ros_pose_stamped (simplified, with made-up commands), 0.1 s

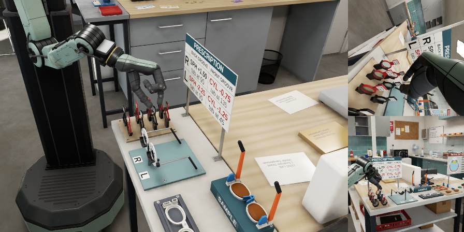R 484 425 1011, 53 25 -81, -16 97 19, 3, tips 19 40 148, 21 73 150, 8 52 90, -13 49 80. Base. Camera 1283 338 1518, -81 15 -57, 17 99 3
pose: {position: {x: 0.4841, y: 0.4247, z: 1.0105}, orientation: {x: -0.050, y: 0.950, z: 0.116, w: 0.285}}
gripper: {position: 0.0032}
thumb: {thumb_x: 0.0195, thumb_y: 0.0402, thumb_z: 0.1485}
index: {index_x: 0.0212, index_y: 0.0726, index_z: 0.1501}
middle: {middle_x: 0.0079, middle_y: 0.0523, middle_z: 0.0898}
ring: {ring_x: -0.0135, ring_y: 0.0487, ring_z: 0.0798}
base: {forward: 0.0000, left: 0.0000, turn_left: 0.000}

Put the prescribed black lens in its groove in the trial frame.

pose: {position: {x: 0.4841, y: 0.4248, z: 0.9994}, orientation: {x: -0.050, y: 0.950, z: 0.116, w: 0.285}}
gripper: {position: 0.0028}
thumb: {thumb_x: 0.0194, thumb_y: 0.0400, thumb_z: 0.1485}
index: {index_x: 0.0214, index_y: 0.0725, index_z: 0.1498}
middle: {middle_x: 0.0078, middle_y: 0.0516, middle_z: 0.0897}
ring: {ring_x: -0.0135, ring_y: 0.0488, ring_z: 0.0796}
base: {forward: -0.0002, left: 0.0000, turn_left: 0.000}
